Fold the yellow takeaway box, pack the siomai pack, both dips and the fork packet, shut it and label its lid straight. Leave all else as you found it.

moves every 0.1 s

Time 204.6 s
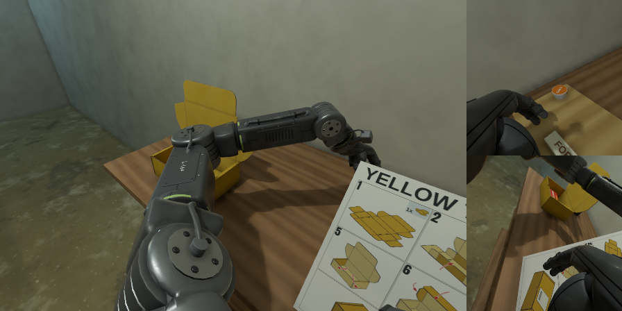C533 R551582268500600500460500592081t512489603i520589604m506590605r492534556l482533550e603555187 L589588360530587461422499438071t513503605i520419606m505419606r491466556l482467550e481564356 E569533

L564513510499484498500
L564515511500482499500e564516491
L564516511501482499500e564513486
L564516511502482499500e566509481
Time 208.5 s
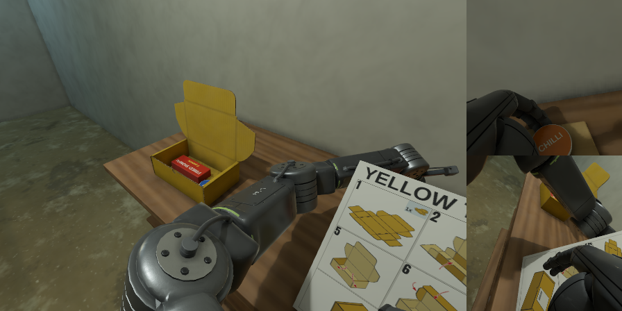C533 R551582268500600500460500592081t512489603i520589604m506590605r492534556l482533550e602555187 L636611370545586478456500410040t513490605i520436606m505437606r492466556l482467550e532576339 E569533

Lt500489499i500503499m500504499r500500498l500500498
Lt501483498i499505499m500506498r500500497l501500498
Lt501484498i499506499m500507498
Lt501484498i499509499m500509498r500500498l501500498
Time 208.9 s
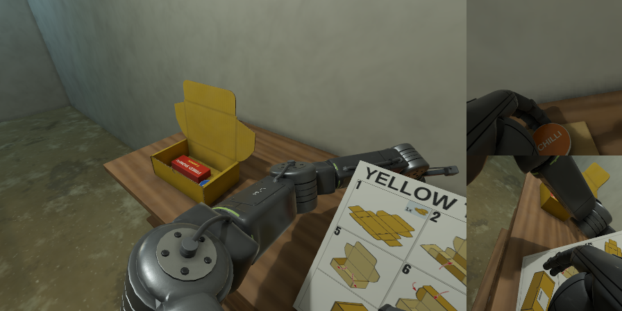C533 R551582268500600500460500592081t512489603i520589604m506590605r492534556l482533550e602555187 L636611370545586478456500410038t513487605i520435605m505437605r492466553l482467548e532576339 E569533

Lr500500498
Lt501485497r500500498l500500498
Lt501484497r500500498l500500498
hold
L499496499r500500498l500500498
L499480499
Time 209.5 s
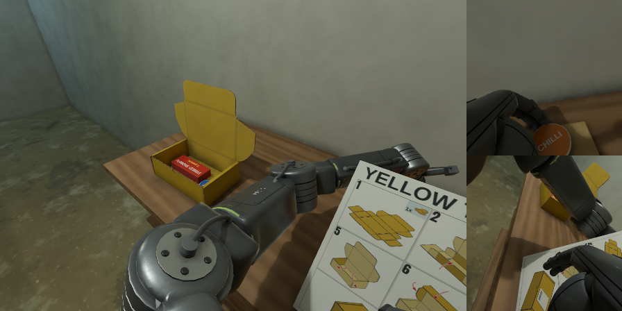C533 R551582268500600500460500592081t512489603i520589604m506590605r492534556l482533550e602555187 L636610370545586478456500410037t513487605i520436605m505438605r492466550l482467545e532576339 E569533

L497464498500501500500
L484456495500505500500r500499498l500499499
L468460493501509501500e468489524
L452470490501514501500e451494530
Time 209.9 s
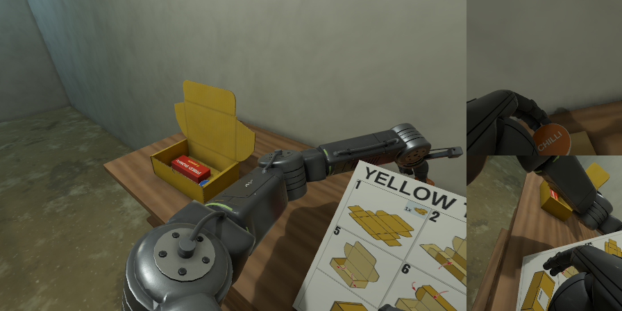C533 R551582268500600500460500592081t512489603i520589604m506590605r492534556l482533550e602555187 L630597369543587476450501413037t513487605i520436605m505438605r492466548l482466544e527572343 E569533

L442479489501517502500e442496529
L438484487500518502500e439497525
L437486486501519502500r499499499l500499499e439492521
L437486486501519502500
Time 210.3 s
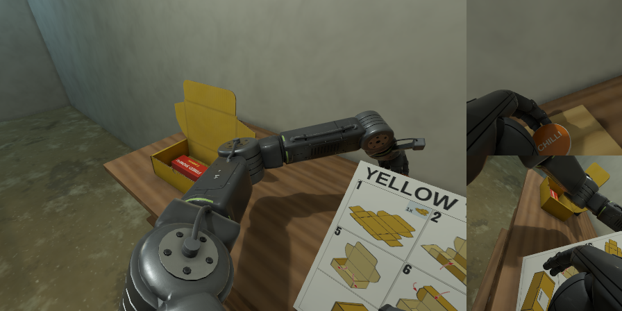C533 R551582268500600500460500592081t512489603i520589604m506590605r492534556l482533550e602555187 L609591364537588470434502425037t513487605i520436605m505438605r491465547l482465543e506570353 E569533

L436486486500519502500
L435487487500517502500
L435489488500515502500
L435491489500509502500
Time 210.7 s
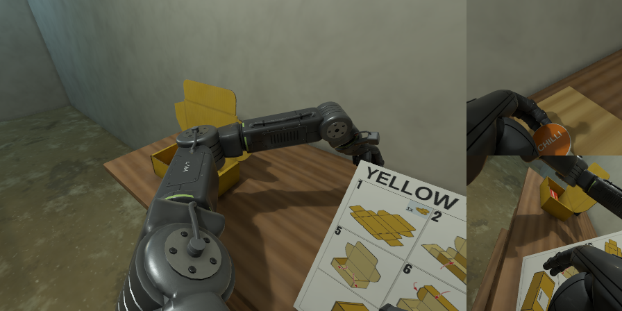C533 R551582268500600500460500592081t512489603i520589604m506590605r492534556l482533550e603555187 L586587360529589465421502439037t513487605i520436605m505438605r491465547l482465543e483564356 E569533

L434494491500504502500
L433496492500499502500
L433498493500496502500
L433499493500494502500t502484497r500499500
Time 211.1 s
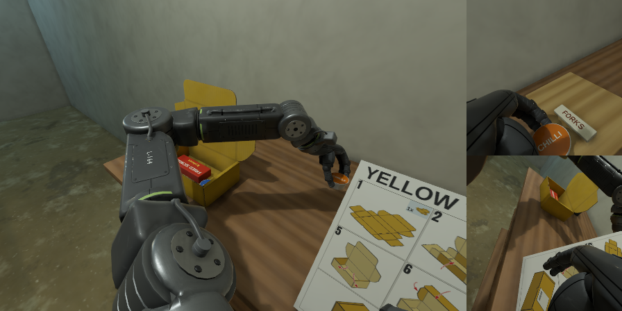C533 R552582268500600500460500592081t512489603i520589604m506590605r492534556l482533550e603555187 L563586358528590466422501438037t513487605i520436605m505438605r491465547l482465543e460552351 E569533

L433500493500493501500
L433500494500493501500e443465458
L433499494500493501500e446472453
L433499494500493501500
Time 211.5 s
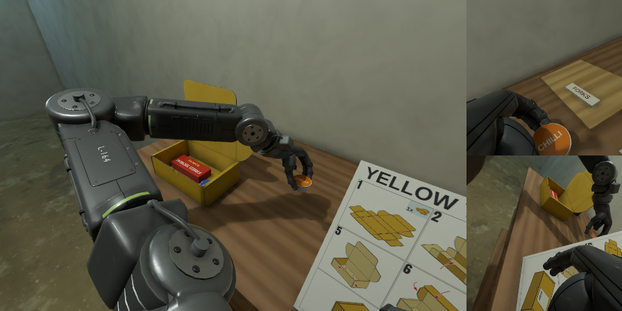C533 R552582268500600500460500592081t512489603i520589604m506590605r492534556l482533550e603555187 L540586356531590469428501431037t513487604i520436605m505438605r491464547l482465543e439539337 E569533

L433500496500492501500
L434500502500488501500
L436500511500482501500
L442500524500475501500
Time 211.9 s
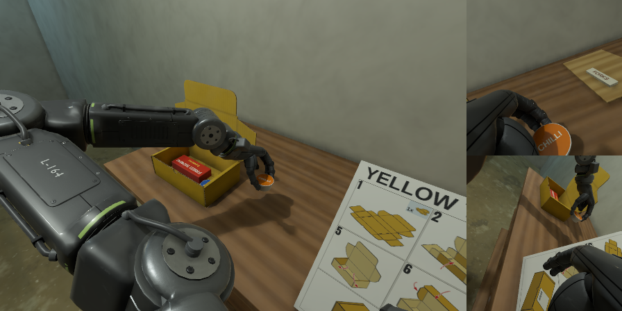C533 R552582268500600500460500592081t512489603i520589604m506590605r492534556l482533550e603556187 L518586358535590475440501420037t513487604i520436605m505438605r491464547l482465543e424534317 E569533

L449500534499469501500
L455501542499465501500e501475481
L459501545500463501500e506477491
L460500547501462501500e506485498
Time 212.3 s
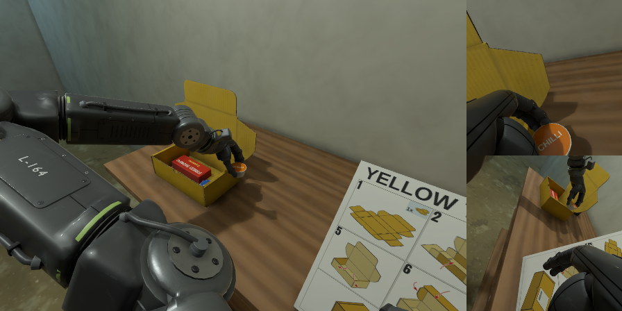C533 R552582268500600500460500592081t512489603i520589604m506590605r492534556l482533550e603556187 L502587373542590490478499403037t513487604i520436605m505438605r491464547l482465543e423527308 E569533

L461500547501462500500
L461500546501462500500
L464505544501463500500
L475521536501467501500
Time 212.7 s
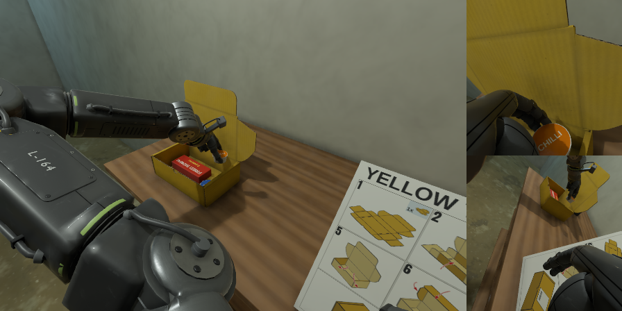C533 R552582268500600500460500592081t512489603i520589604m506590605r492534556l482533550e603556187 L491588387542590506517499401037t514487604i520436605m505438605r491464547l482465543e424526311 E569533

L489539526501473501500
L498551514501483501500
L500553506
L500543501501497500500
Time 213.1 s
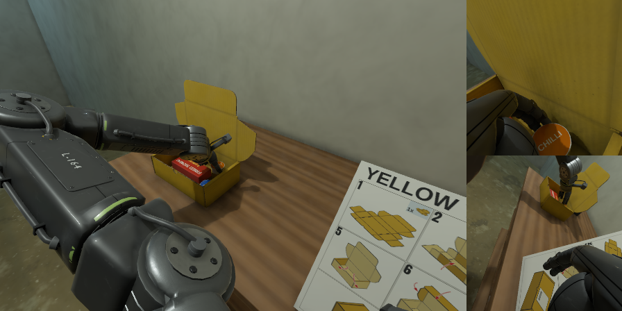C533 R552582268500600500460500592081t512489603i520589604m506590605r492534556l482533550e603556187 L488606395539591517540500408037t514487604i520436605m505438605r491464547l482465543e426535321 E569533

L499529499
L500515498
hold
hold
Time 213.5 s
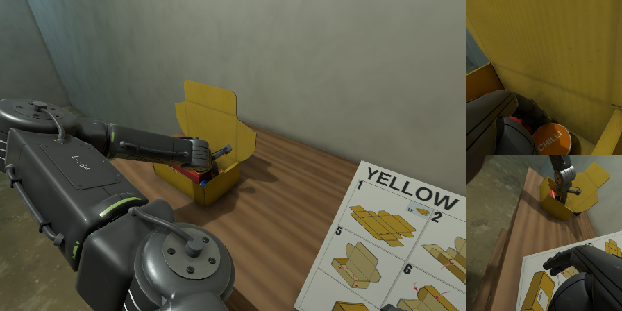C533 R552582268500600500460500592081t512489603i520589604m506590605r492534556l482533550e603556187 L488612395539590517541500409037t514487604i520436605m505438605r491464547l482465543e427539323 E569533

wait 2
Lt500492499i500504500m500504499
Lt500499500i500501500m500501500
Lt500501500i500499500m500499500
Lt500501500i500498500m500498500
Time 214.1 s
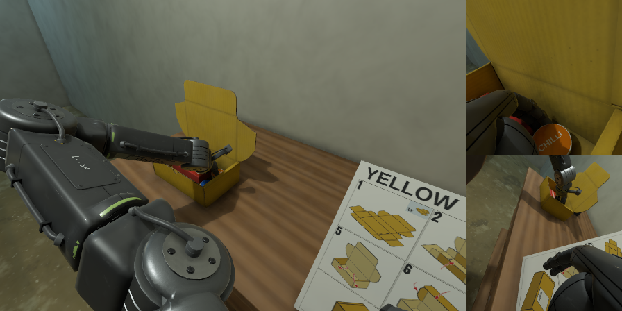C533 R552582268500600500460500592081t512489603i520589604m506590605r492534556l482533550e603556187 L488612395539591517541500409039t513489605i520436606m505438606r491464547l482465543e427539323 E569533

Lt500502500i500498500m500498500
L499499499t500502500i500497500m500497500
Lt500506500i500494500m500491500r500502502l500501503
Lt500504500m500492500r500502503
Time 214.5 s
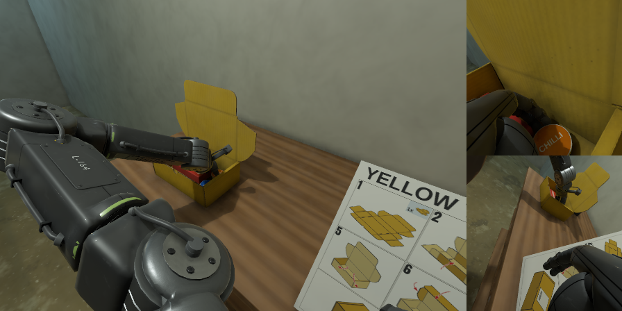C533 R552582268500600500460500592081t512489603i520589604m506590605r492534556l482533550e603556187 L488612395539591517541500409047t513492605i520431606m506433606r491464547l482465543e427539323 E569533

Lt499502500r500501505l501502505
Lr500501504l500500503
Ll500500502
Lr500500503l500500501
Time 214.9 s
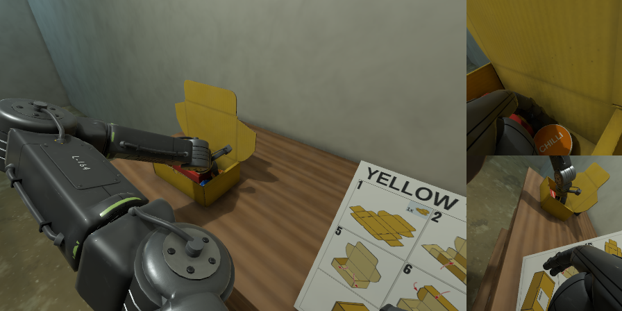C533 R552582268500600500460500592081t512489603i520589604m506590605r492534556l482533550e603556187 L488612395539591517541500409053t512494605i520428606m506427606r491466554l481467548e427539324 E569533

Lr500500503l501500501
Lr500500504
Lr500500504l500500501
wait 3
L500500499l501501501
Lr501500500
Lr501500499
hold
hold
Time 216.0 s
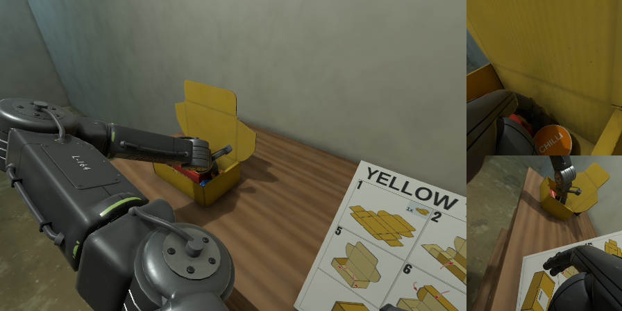C533 R552582268500600500460500592081t512489603i520589604m506590605r492534556l482533550e603556187 L488611395538591517541500409053t512494605i520428606m506427606r492467557l482467550e427539324 E569533

L499477499t500501500i500498500m500499500r500499499
L499455498500501500500r500499498
L499439494499509503500
L500441487499520505500e498462472
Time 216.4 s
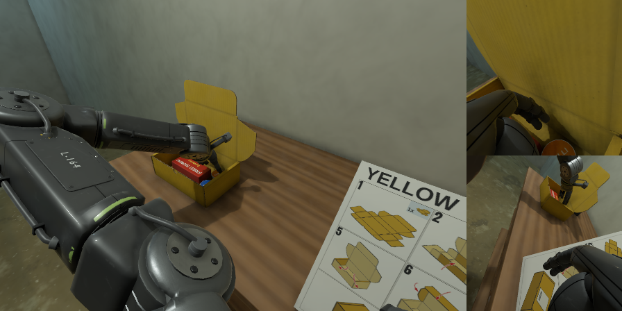C533 R552582268500600500460500592081t512489603i520589604m506590605r492534556l482533550e603556187 L488600394538591516538500408055t512495605i520426606m506427606r492466555l482467550e427532319 E569533

L508456477500530507500r500501500e498468473
L517474468502537507500
L525488461503540508500
L527494458503541508500
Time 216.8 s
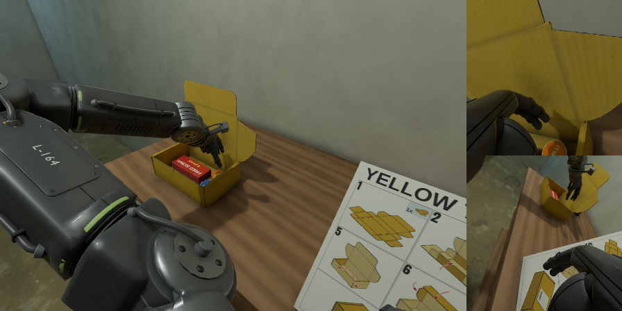C533 R552583268500600500460500592081t512489603i520589604m506590605r492534556l482533550e603556187 L492589384533595503499503400055t512495605i520426606m506426606r492466556l482468550e426522311 E569533

L529496456503541508500e501491490
L529497455502541507500e497502495
L529497455502541507500e492514500
L530497456502542507500
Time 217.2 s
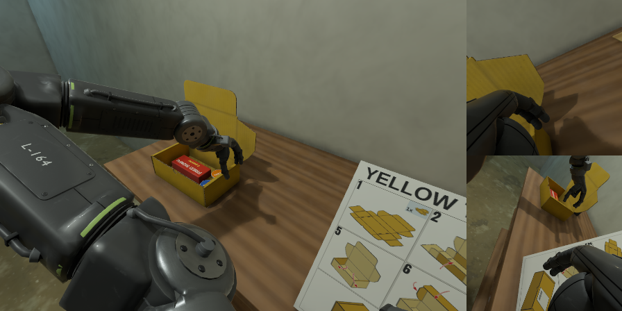C533 R552582268500600500460500592081t512489603i520589604m506590605r492534556l482533550e603556187 L502587369521597492452504413055t512495605i520426606m506426606r492467556l482468550e426521308 E569533

L536497459503542507500
L544498465504541507500
L554498476505536505500
L562499488506531503500
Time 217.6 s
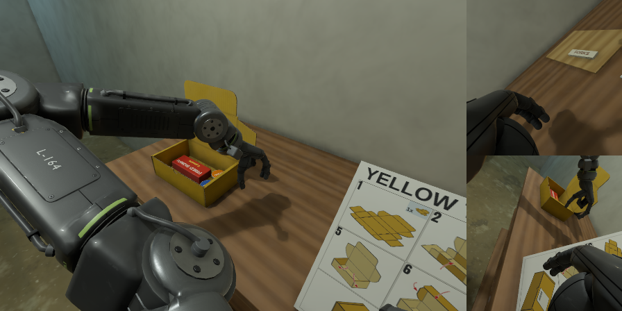C533 R552582268500600500460500592081t512489603i520589604m506590605r492534556l482533550e603556187 L517587357508599490416501446055t512495605i520426606m506426606r492467556l482468550e428528318 E569533

L567499497506527502500
L568499501506525501500
L568499503506524500500
L568499503506523500500
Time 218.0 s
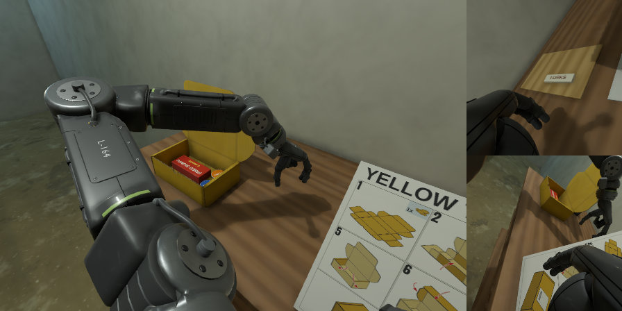C533 R552582268500600500460500592081t512489603i520589604m506590605r492534556l482533550e603556187 L540587357502600495403501475055t512495605i520426606m506426606r492467556l482468550e443536339 E569533

L568499504507522500500
L568500504507522500500
L567503504507524500500
L567508502506526500500
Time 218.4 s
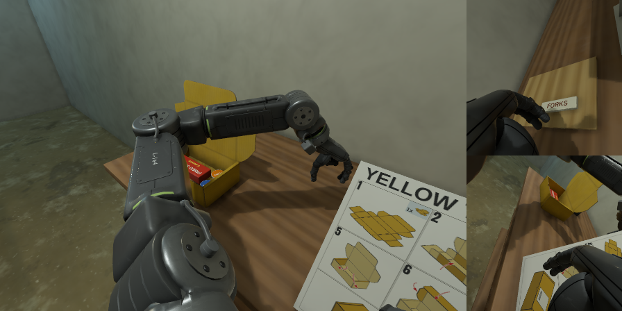C533 R552582268500600500460500592081t512489603i520589604m506590605r492534556l482533550e603555187 L564587360501600502400501503055t512495605i520426606m506426606r492467556l482468550e467557354 E569533

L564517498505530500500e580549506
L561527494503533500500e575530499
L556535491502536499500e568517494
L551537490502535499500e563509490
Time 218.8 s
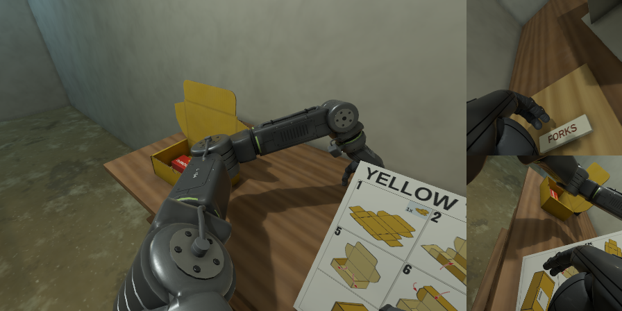C533 R551582268500600500460500592081t512489603i520589604m506590605r492534556l482533550e602555187 L585595359502600504409500541055t512495605i520426606m506426606r492467556l482468550e494570355 E569533

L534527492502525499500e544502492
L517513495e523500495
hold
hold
